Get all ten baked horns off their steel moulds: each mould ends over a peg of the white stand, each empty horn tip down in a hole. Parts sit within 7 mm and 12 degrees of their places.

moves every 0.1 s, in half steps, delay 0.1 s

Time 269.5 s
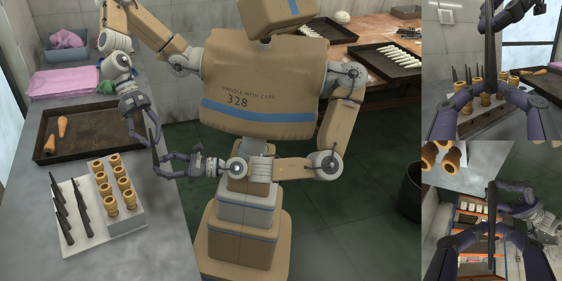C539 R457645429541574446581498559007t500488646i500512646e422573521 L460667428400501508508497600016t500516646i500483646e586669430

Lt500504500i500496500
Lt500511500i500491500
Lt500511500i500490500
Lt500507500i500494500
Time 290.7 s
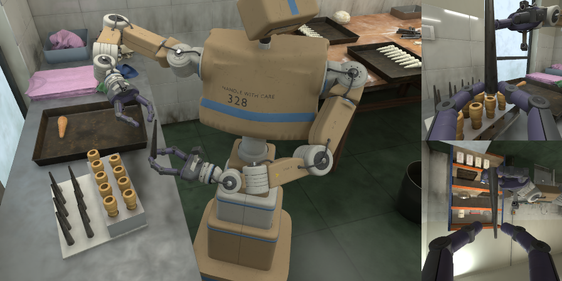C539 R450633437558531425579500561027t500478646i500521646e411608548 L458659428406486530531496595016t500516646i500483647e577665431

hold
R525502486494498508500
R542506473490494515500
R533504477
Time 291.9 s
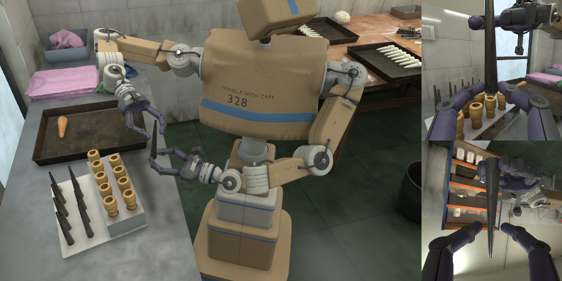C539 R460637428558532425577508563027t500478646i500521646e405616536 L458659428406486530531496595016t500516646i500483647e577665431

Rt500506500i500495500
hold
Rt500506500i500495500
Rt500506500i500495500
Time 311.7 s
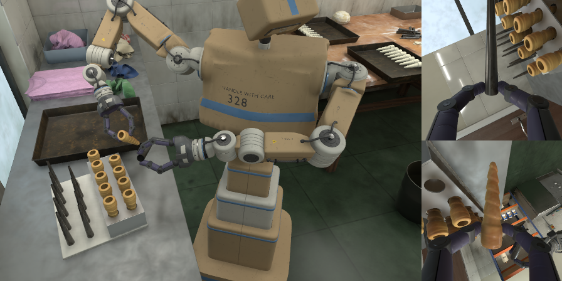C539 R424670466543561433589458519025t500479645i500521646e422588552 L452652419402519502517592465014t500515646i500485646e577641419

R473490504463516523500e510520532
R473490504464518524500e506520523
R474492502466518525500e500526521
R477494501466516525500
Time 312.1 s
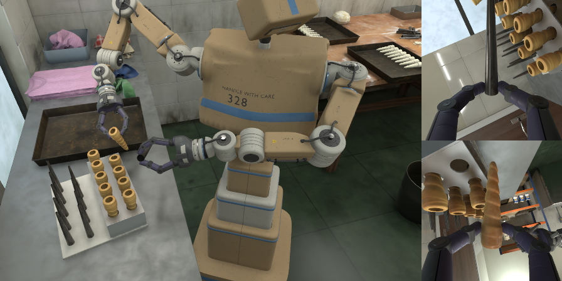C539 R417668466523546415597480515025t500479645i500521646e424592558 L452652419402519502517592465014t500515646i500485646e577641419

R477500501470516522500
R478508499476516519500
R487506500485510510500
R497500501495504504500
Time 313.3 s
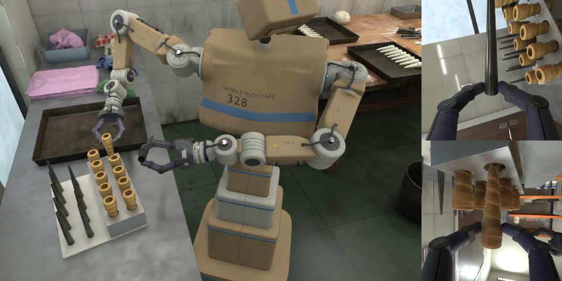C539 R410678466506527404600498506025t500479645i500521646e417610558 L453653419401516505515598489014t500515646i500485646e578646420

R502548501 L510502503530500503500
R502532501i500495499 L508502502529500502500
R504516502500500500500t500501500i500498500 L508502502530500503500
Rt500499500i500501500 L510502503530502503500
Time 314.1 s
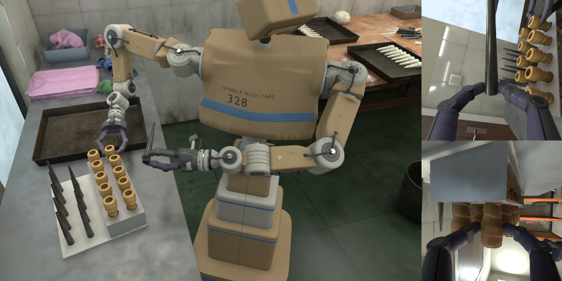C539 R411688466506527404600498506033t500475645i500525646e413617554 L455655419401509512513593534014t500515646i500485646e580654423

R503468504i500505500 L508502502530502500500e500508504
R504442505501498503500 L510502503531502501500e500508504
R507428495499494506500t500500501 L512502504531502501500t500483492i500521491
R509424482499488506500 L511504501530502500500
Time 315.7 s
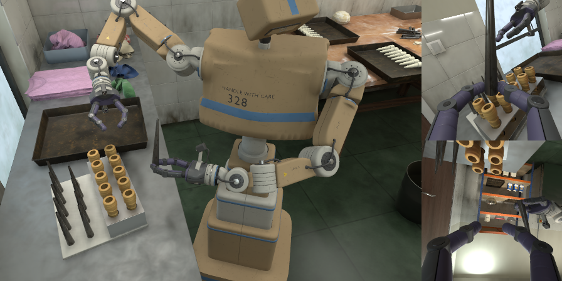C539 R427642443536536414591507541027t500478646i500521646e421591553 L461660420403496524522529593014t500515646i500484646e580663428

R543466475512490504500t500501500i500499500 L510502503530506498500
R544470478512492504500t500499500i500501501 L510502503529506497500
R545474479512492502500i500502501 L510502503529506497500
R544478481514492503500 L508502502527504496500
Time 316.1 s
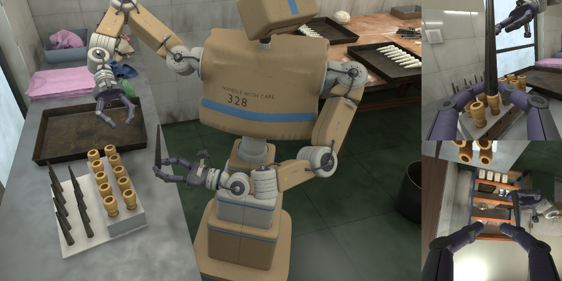C539 R436636438541545420588505548025t500479645i500521646e421587548 L463661420404493527526506596014t500515646i500484646e580664430

R546480482513492505500 L506500501517504498500
R549484481515494506500
R549488481516494504500
R552490480515492506500
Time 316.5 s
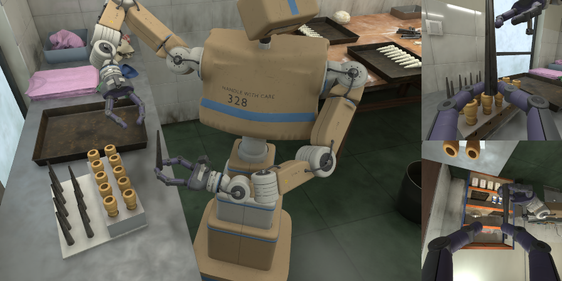C539 R446633433543555428585502552027t500478646i500521646e421581540 L463662420404491528528496596014t500515646i500484646e579664430

R554494475514490508500
R552498471512490507500
R535500480
hold
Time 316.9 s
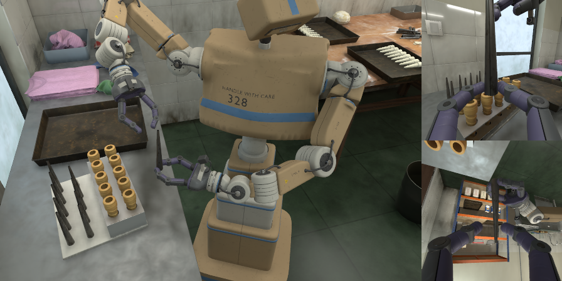C539 R456633427544564437582500558027t500478646i500521646e423574529 L463662420404491528528496596014t500515646i500484646e579664430

hold
hold
R517508489498496504500
R528518477496492507500e487506457
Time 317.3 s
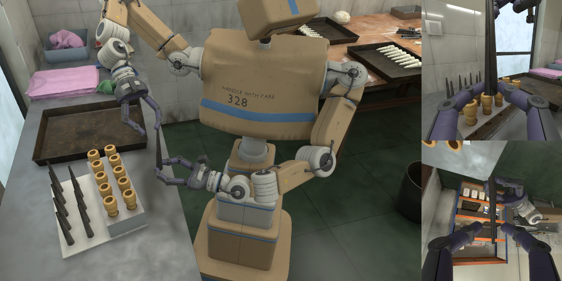C539 R457633427545564437581501558027t500478646i500521646e423573527 L463662420404491528528496596014t500515646i500484646e579664430

R522514480496494507500
R510506490496498503500
R512508490
R516514486
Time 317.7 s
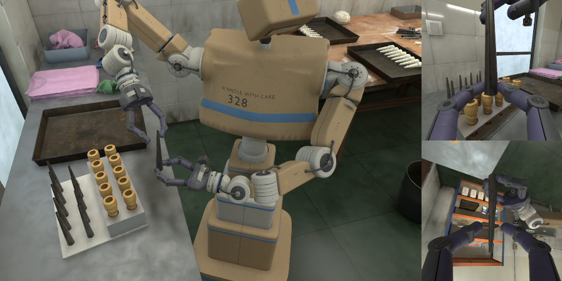C539 R461637423545564437579505561027t500478646i500521646e421574521 L463662420404491528528496596014t500515646i500484646e579664430

R516516483
R513510489
R506504497
R504498500500500500500
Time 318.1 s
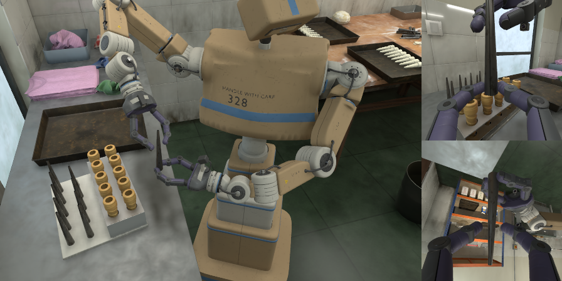C539 R463640420545564437579505561027t500478646i500521646e421574517 L463662420404491528528496596014t500515646i500484646e579664430

R504496502
hold
Rt500504500i500496500
hold
Rt500504500i500496500
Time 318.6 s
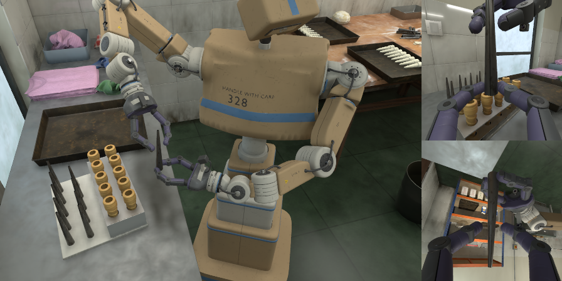C539 R463640420545564438579505561023t500480646i500520646e421574516 L463662420404491528528496596014t500515646i500484646e579664430

Rt500504500i500496500
Rt500504500i500496500
Rt500504500i500496500
Rt500504500i500496500
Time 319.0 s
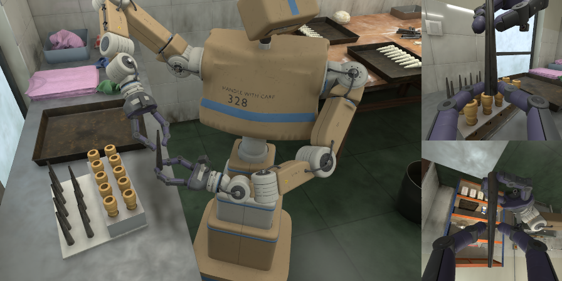C539 R463640420545564438579505561014t500485646i500515646e421574516 L463662420404491528528496596014t500515646i500484646e579664430

Rt500504500i500496500
Rt500504500i500495500
Rt500501500i500498499
Rt500503498i500493497
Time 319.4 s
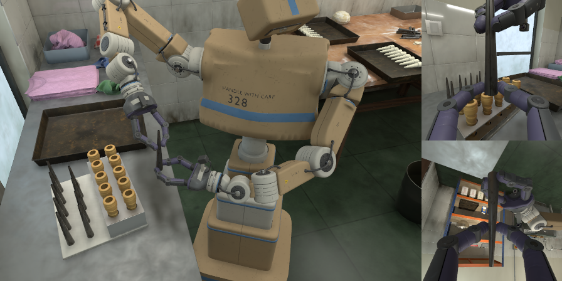C539 R463640420545564437579505561008t500488646i500513647e421574516 L463662420404491528528496596014t500515646i500484646e579664430

Rt500505497i500491496
Rt500506497
Rt500506498
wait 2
Lt500492497i500511496
Lt500499500i500501500
Lt500502500i500498500
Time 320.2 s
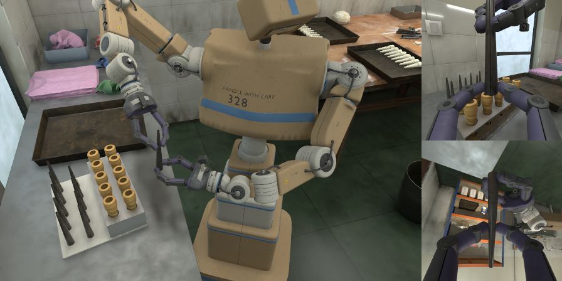C539 R463640420545564438579505561007t500488646i500512646e421574516 L463662420404491528528496596015t500515646i500484647e579664430

Lt500504500i500496500
Lt500511499i500490499
Lt500511500
Lt500507500i500494500
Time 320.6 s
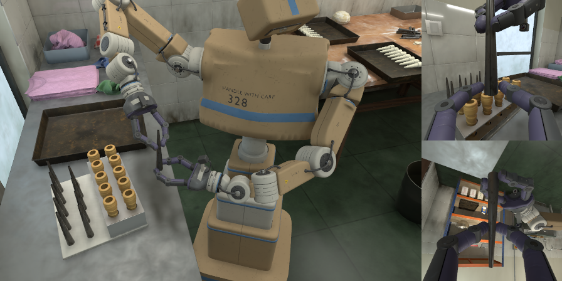C539 R463640420545564438579505561007t500488646i500512646e421574516 L463662420404491528528496596029t500523646i500477646e579664430

hold
R484494509499508502500 L515498501
R448488520499522502500 L535500494
R423488529498534504500 L549502490
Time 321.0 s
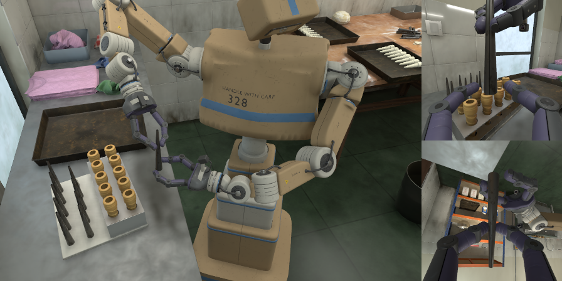C539 R460640420541564435582505558007t500488646i500512646e421575521 L465662419404491528528496596038t500527646i500473647e582666429

R407494534497544505500 L551502489e545512488
R400502535497548505500e510506558 L541500490
R398508534498550504500e513502548 L522498496
R397514536498552504500e512500536
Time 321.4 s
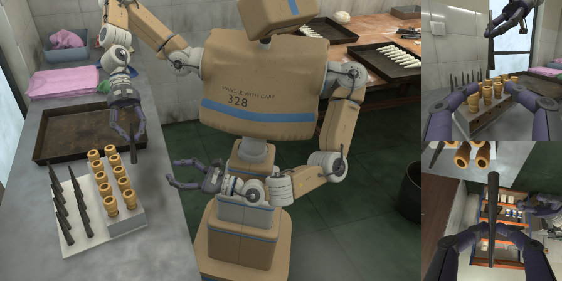C539 R439639427517563424595509529007t500488646i500512646e422577535 L474663417404491528528496596038t500527646i500473647e590668428

R397520536498554504500
R399524537498554504500
R406530536499552502500
R409536535497552501500
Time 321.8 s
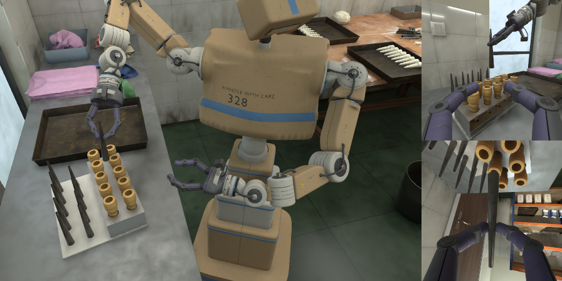C539 R416645434487562423599510491007t500488646i500512646e423578540 L474663417404491528528496596038t500527646i500473647e589668428

R413542535496550500500e487508482
R420550534494548499500
R427556534492546498500
R435566533493544496500
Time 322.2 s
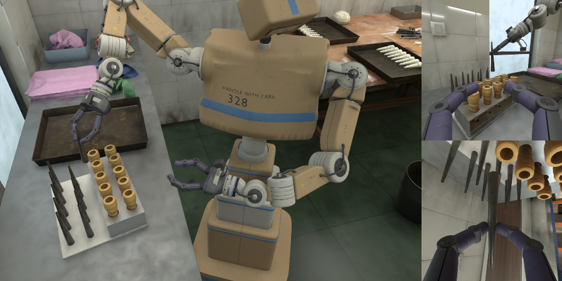C539 R396655441461559430590507456007t500488646i500512646e419582537 L474663417404491528528496596038t500527646i500473647e589668428

R442576532491540495500
R451582528491534495500
R460582524495524497500
R474562518496514498500
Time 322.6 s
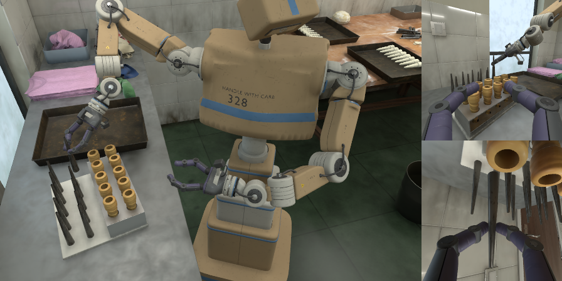C539 R383672447445557439575501434007t500488646i500512646e410596533 L474663417404491528528496596038t500527646i500473647e589668428

R493526510
R503502504499502502500
hold
hold
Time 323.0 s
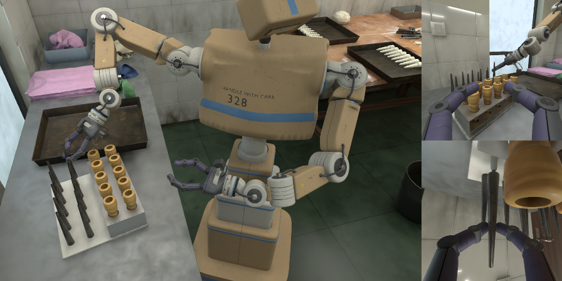C539 R381678449442556441572500430007t500488646i500512646e408599533 L474663417404491528528496596038t500527646i500473647e590668428

R499504502501500498500
R499510502
R501522503501502498500
R502532501
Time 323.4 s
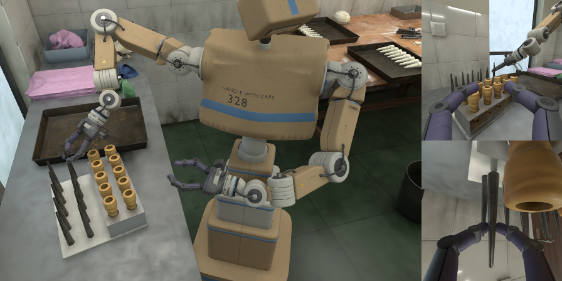C539 R380680449443557441572500430007t500488646i500512646e407602533 L474663417404491528528496596038t500527646i500473647e590668428

R502532501500500500500
R504526502
R504518502
R503514504
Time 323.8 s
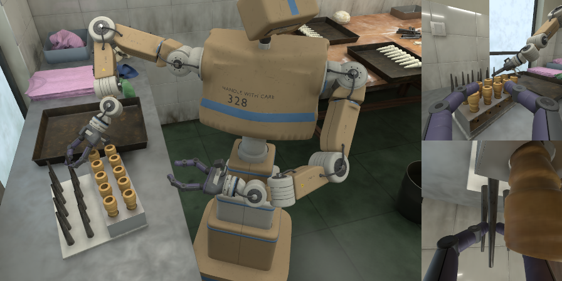C539 R380688448443558442571499430007t500488646i500512646e405607532 L474663417404491528528496596038t500527646i500473647e590668428

hold
R504500502t500504499i500494498
Rt500501499i500498499
Rt500499500i500501500
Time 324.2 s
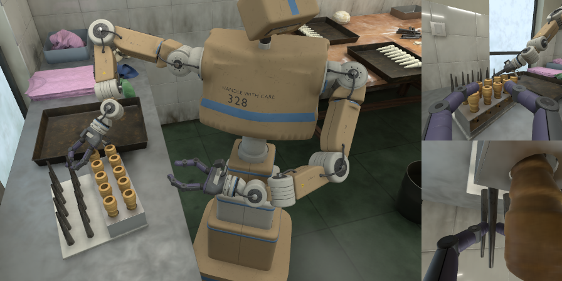C539 R380689449443558442571499430007t500488646i500512646e405608532 L474663417404491528528496596038t500527646i500473647e589668428

Rt500497500i500503500
Rt500495500i500505500
Rt500492500i500507500
Rt500494500i500508500
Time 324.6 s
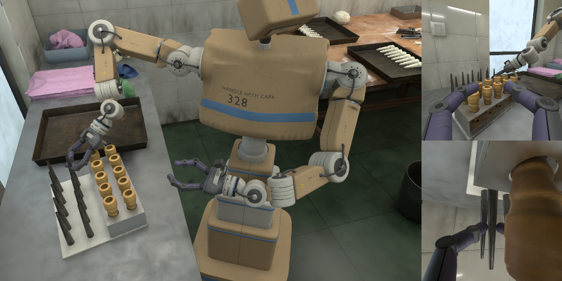C539 R380689449443558442571499430015t500484646i500516646e405608532 L474663417404491528528496596038t500527646i500473647e589668428

hold
Ri500504500
hold
hold
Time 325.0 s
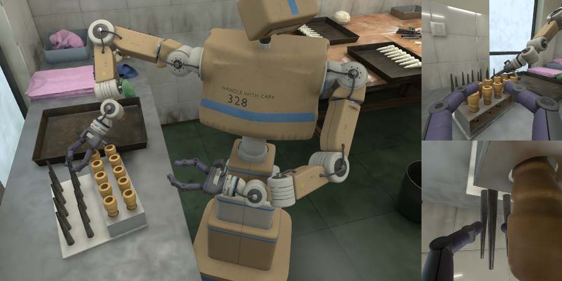C539 R380689449443558442571499430027t500479646i500523646e405608532 L474663417404491528528496596038t500527646i500473647e590668428

hold
R507476508i500499500 L531490494t500511500i500489500
R513454514i500498500 L558482486
R518442517i500497500 L571480481
R518440517 L566482483
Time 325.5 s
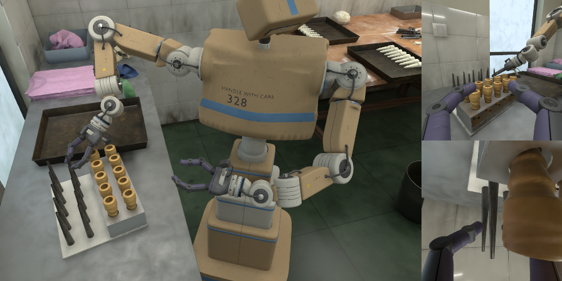C539 R382683450443558442571499430026t500479646i500522646e408600533 L482661414404491528528496596055t500536646i500465647e598670427

R517440516e528436503 L539488491
R513438518t500493500i500506500e535430507 L514494499
R497438530t500482500i500518500e545434522
R483436541i500517500
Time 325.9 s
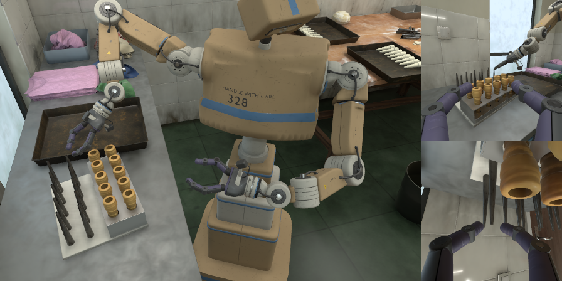C539 R385671454443558442571500430031t500476646i500523646e416586536 L489659412404491528528496596059t500538646i500463646e601670426

R477436547
R478438545 L503496504
R478444541e545484551
R482452533e531504553
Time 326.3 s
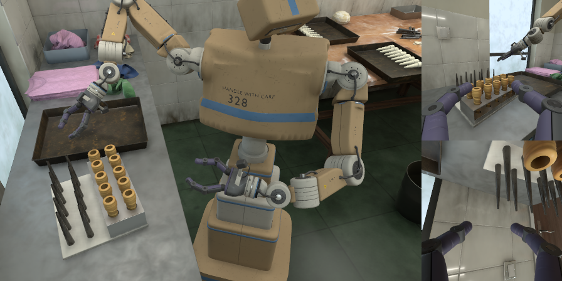C539 R379658463443558442571500430059t500462646i500538646e428578548 L489659413404491528528496596059t500538646i500463646e601670426

R490470519e514508533
R498488508e502504508
Re497500496
hold
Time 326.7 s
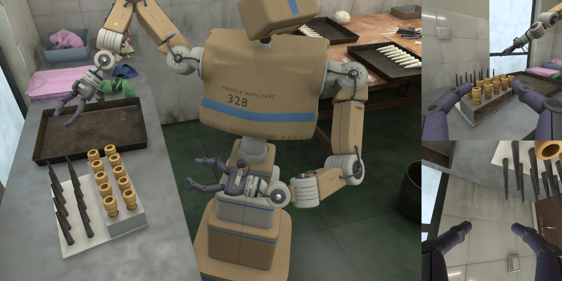C539 R377653467443558442571499430060t500462646i500538646e430579552 L488659413404491528528496596059t500538646i500463646e601670426

hold
hold
hold
hold
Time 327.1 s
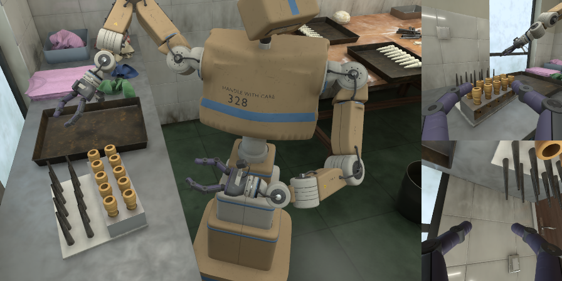C539 R377653467443558442571500430060t500462646i500538646e430579552 L489659413404491528528496596059t500538646i500463646e601670426

hold
hold
hold
hold
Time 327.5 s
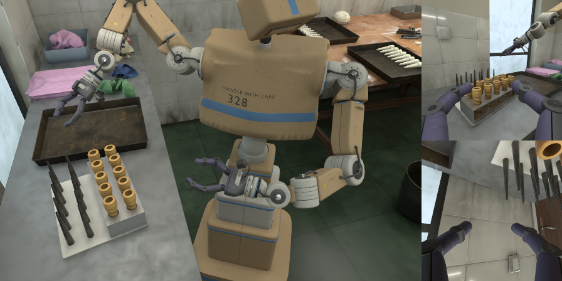C539 R377653467443558442571500430060t500462646i500538646e430579552 L489659413404491528528496596059t500538646i500463646e601670426

hold
hold
hold
hold
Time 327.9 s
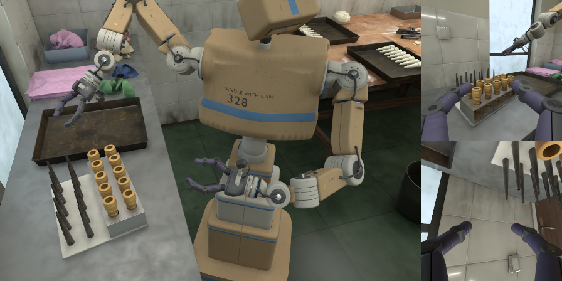C539 R377653467443558442571500430060t500462646i500538646e430579552 L489659413404491528528496596059t500538646i500463646e601670426

hold
hold
hold
hold
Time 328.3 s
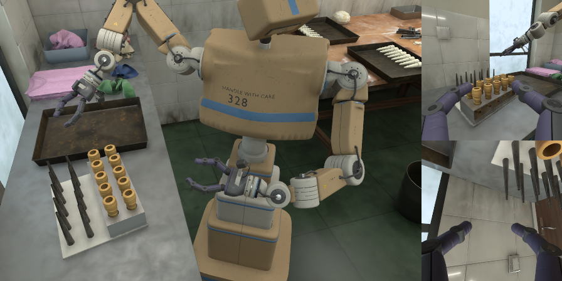C539 R377653467443558442571500430060t500462646i500538646e430579552 L489659413404491528528496596059t500538646i500463646e601670426

hold
hold
hold
hold
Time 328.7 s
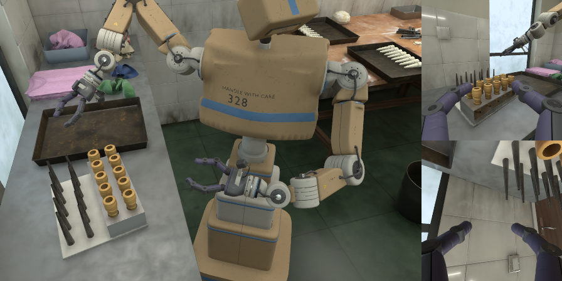C539 R377653467443558442571500430060t500462646i500538646e430579552 L489659413404491528528496596059t500538646i500463646e601670426

hold
hold
hold
hold
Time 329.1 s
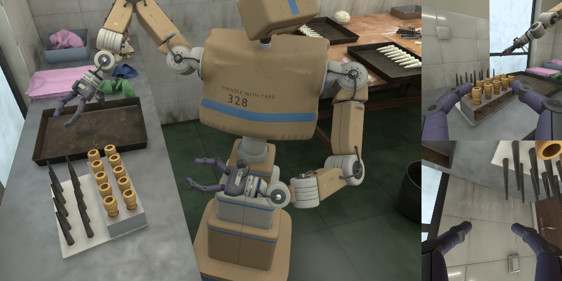C539 R377653467443558442571500430060t500462646i500538646e430579552 L489659413404491528528496596059t500538646i500463646e601670426

done
